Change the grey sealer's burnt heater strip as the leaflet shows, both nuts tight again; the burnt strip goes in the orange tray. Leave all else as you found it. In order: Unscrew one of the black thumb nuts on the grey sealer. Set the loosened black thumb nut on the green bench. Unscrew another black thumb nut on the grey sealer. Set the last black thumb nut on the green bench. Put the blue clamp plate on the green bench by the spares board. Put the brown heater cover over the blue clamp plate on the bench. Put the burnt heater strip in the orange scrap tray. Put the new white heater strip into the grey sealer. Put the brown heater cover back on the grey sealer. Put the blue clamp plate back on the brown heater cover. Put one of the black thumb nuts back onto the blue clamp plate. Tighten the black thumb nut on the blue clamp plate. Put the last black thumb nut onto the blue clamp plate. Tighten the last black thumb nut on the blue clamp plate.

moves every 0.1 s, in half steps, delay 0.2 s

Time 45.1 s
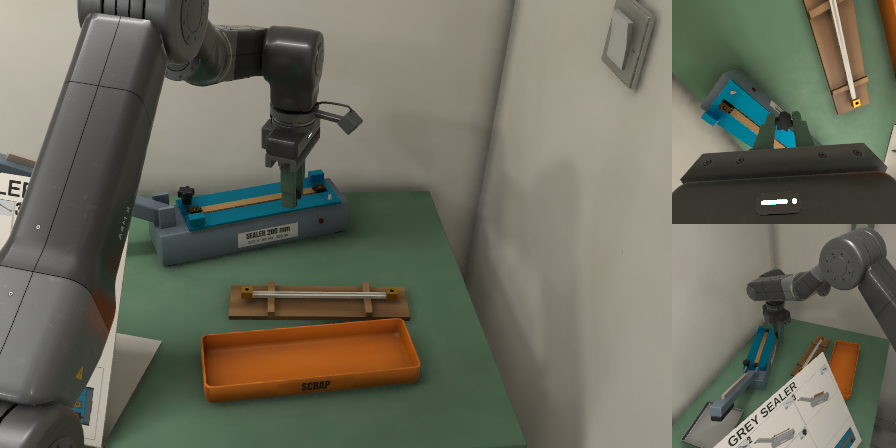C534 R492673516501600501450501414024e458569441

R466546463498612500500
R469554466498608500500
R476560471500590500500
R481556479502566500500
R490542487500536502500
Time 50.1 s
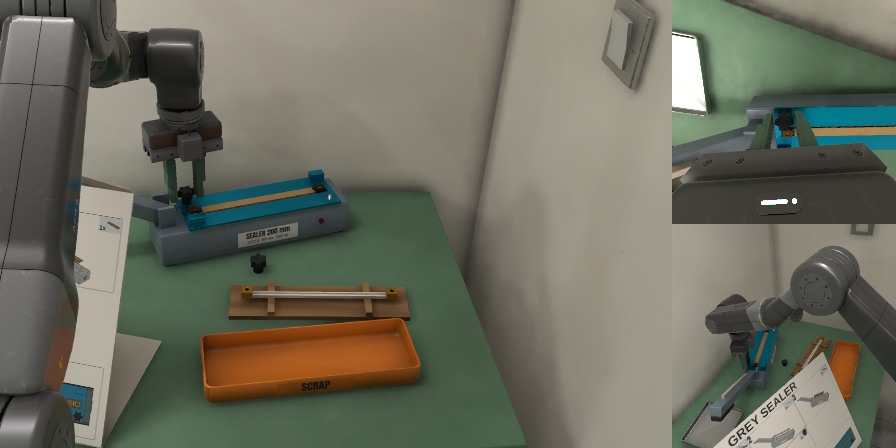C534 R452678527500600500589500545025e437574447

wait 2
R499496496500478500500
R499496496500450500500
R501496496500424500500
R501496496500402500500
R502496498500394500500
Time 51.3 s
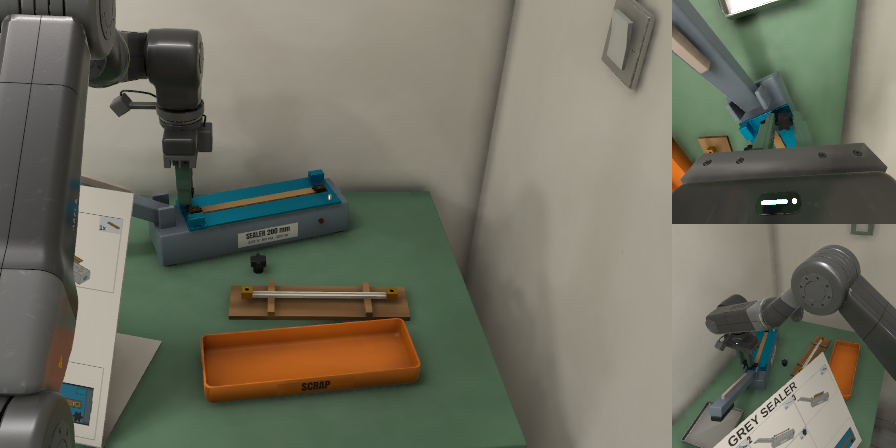C534 R452678526500600500482500598024e437573446

R502498500500394500500
R500498500500392500500
R500498500500392500500
R500498500500394500500
R500498500500394500500
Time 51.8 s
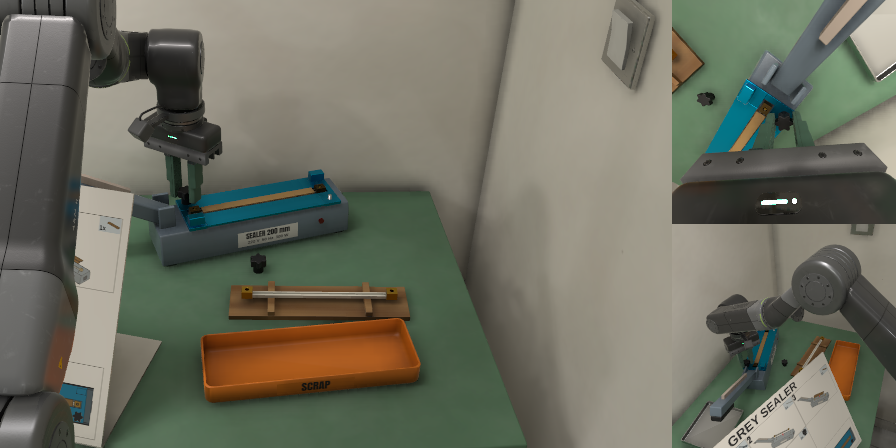C534 R452678526500600500403500525024e437573446

R500498500500392500500
R500498500500392500500
R500498500500394500500
R498498500500394500500
R498498500500392500500
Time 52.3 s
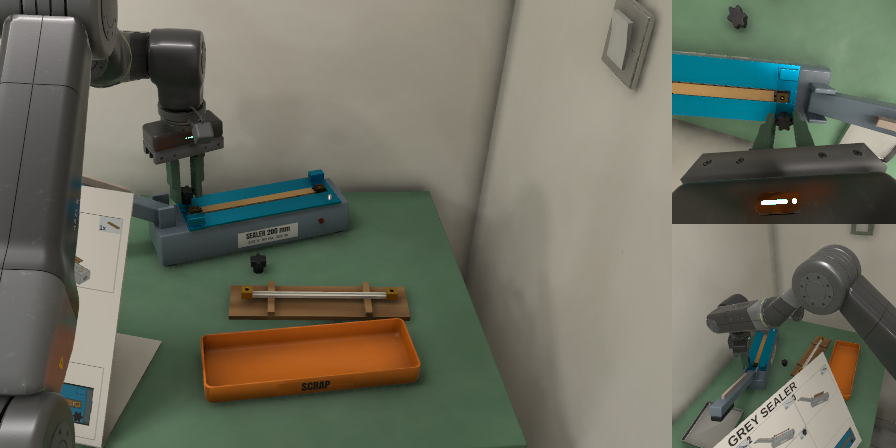C534 R452678526500600500429500430024e437574447

R498498498500392500500
R498498498500394500500
R498498498500394500500
R498498498502392500500
R498498498502392500500
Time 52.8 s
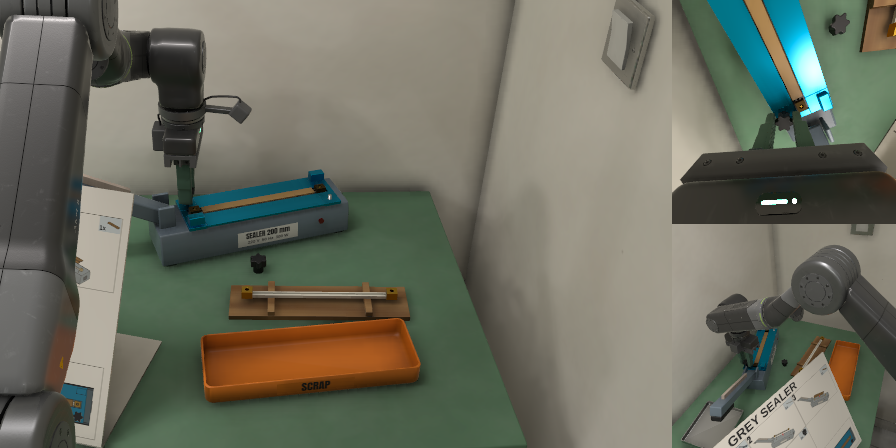C534 R452678526500600500514500401024e437574447

R498498498502396500500
R498498498502416500500
R497498496502440500510
R497498496500468500508
hold
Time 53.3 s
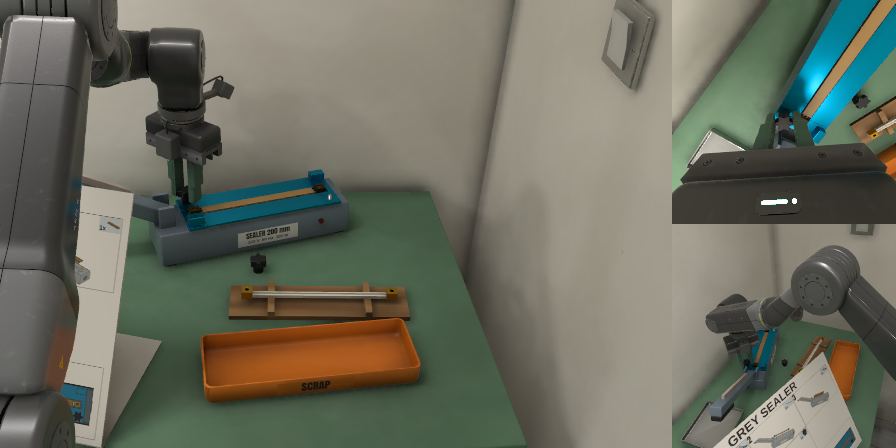C534 R452678527500600500589500454024e437574447

hold
hold
hold
R502500498500504500500
R502500498502522500500
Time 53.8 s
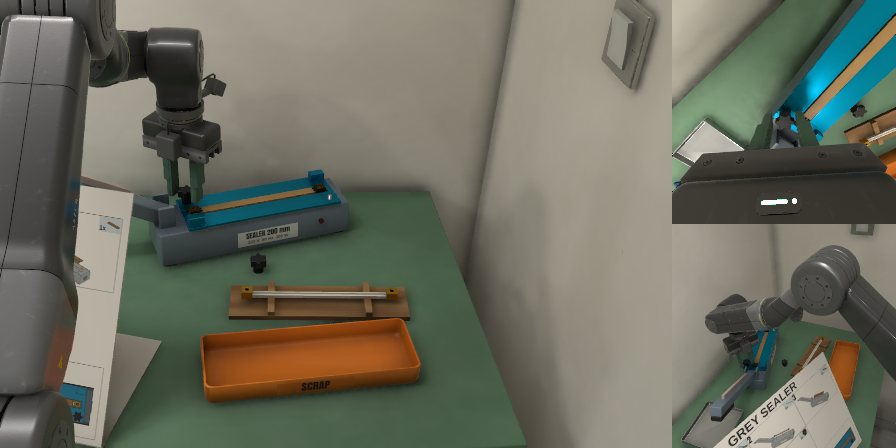C534 R452678526500600500591500458032e437574447

R502498498502548500500
R502496498500576500500
R502498498500596500500
R500498498500604500500
R500498498500606502500
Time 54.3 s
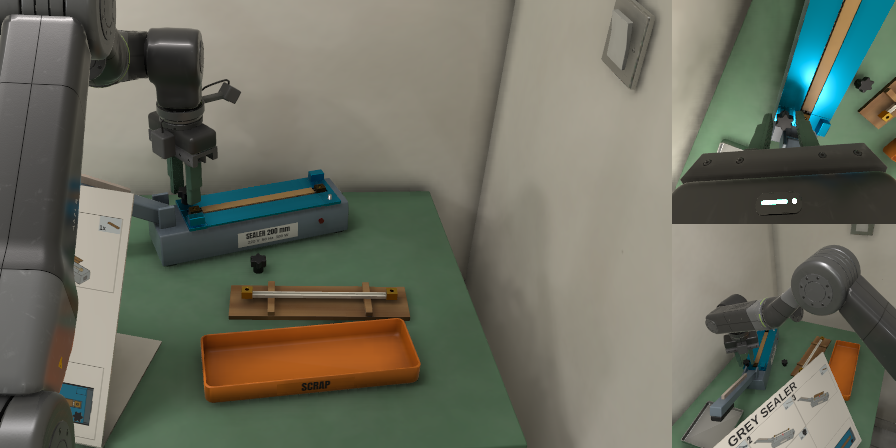C534 R452678526500600500555500416032e437574447

R502498498500608500500
R502498498500608500500
R500498498500606500500
R501498496500606500500
R501498496500606500500
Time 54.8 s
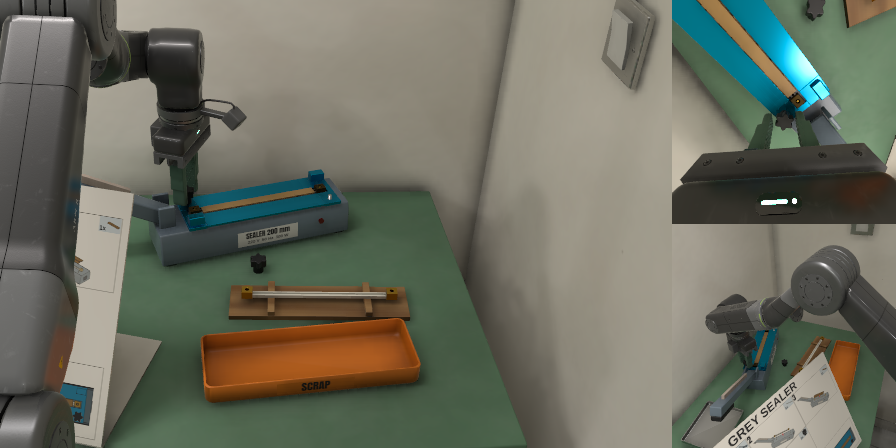C534 R452678527500600500466500406032e437574447

R500498498500606500500
R500498498500608500500
R502498498500608500500
R502498498502606500500
R502498498502606500500
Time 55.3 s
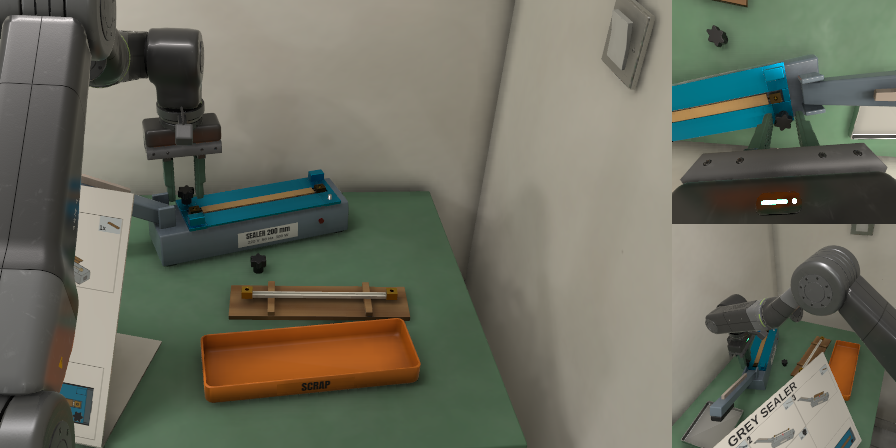C534 R452678526500600500402500481032e437574447

R500498498500606500500
R500498498500608502500
R502498498500608502500
R502496498500606500500
R500498498500606500500
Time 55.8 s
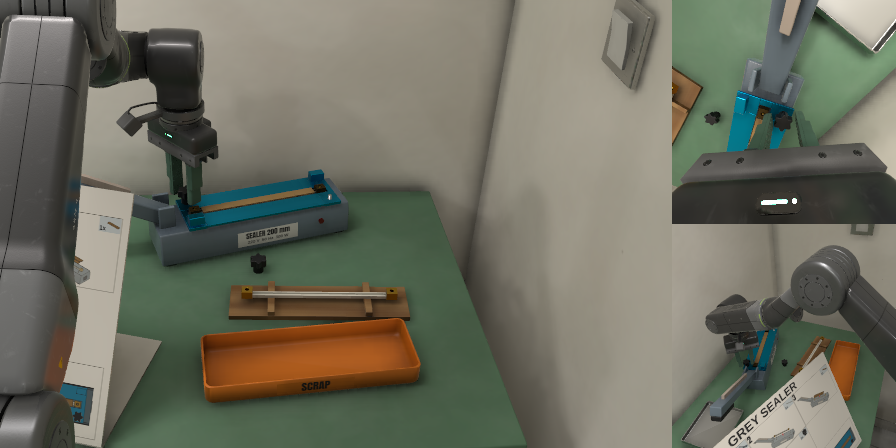C534 R452678526500600500434500575032e437574447

R499498496500606500500
R501498496500606500500
R502498498502608500500
R502498498502608500500
R500498498500602500500
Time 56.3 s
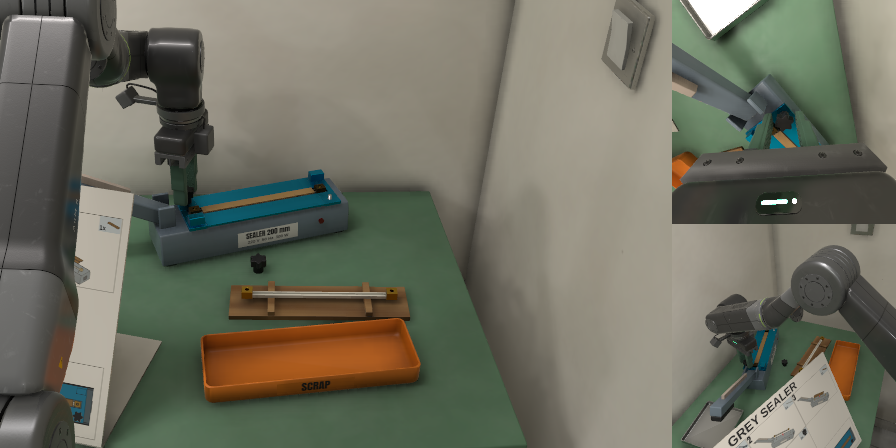C534 R452678526500600500540500592032e437574447

R500498498500584500500
R502498498500560500500
R502498498500532500500
hold
hold
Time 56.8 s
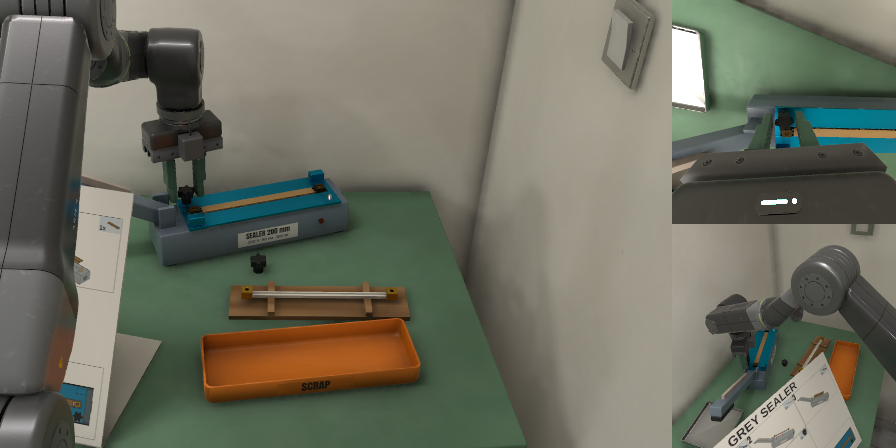C534 R452678526500600500588500547032e437574447

R500498498502500500468
hold
hold
hold
hold
